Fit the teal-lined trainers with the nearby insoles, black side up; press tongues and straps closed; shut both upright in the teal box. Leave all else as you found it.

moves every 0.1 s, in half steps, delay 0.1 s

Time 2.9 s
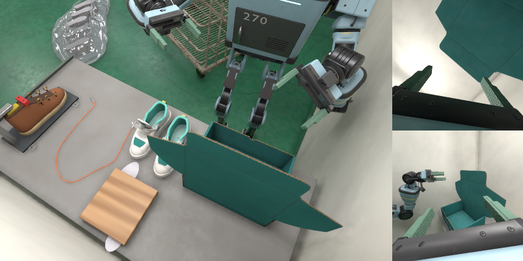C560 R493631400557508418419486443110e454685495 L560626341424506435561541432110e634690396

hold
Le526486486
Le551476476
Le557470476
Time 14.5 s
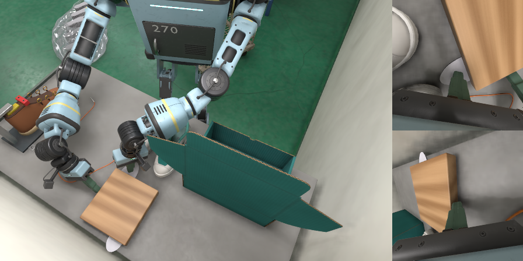C560 R419729318549579463421558520000e392684414 L443730339482597484414476455000e517663388

R547502472
R548500474
R547500475
R545500474
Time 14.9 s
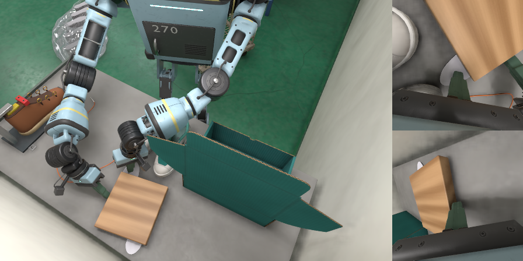C560 R430730312549579464421558520000e400682408 L443730339482597484414476455000e517663388

R547500472
R544500475
R528500485
hold
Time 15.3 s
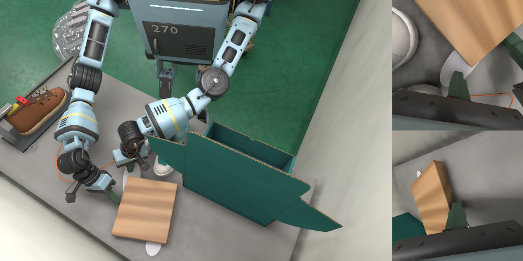C560 R439730307549579464421558520000e407679404 L443730339482597484414476455000e517663388

hold
hold
hold
R499504499
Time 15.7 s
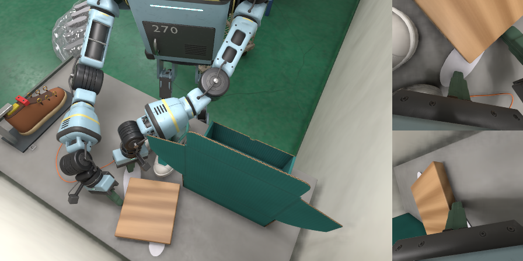C560 R440730307549579463421558520000e407679404 L443730339482597484414476455000e517663388

hold
hold
hold
R500498497e501508501 L503508500e504500496
R500496497e496522502 Le511506485
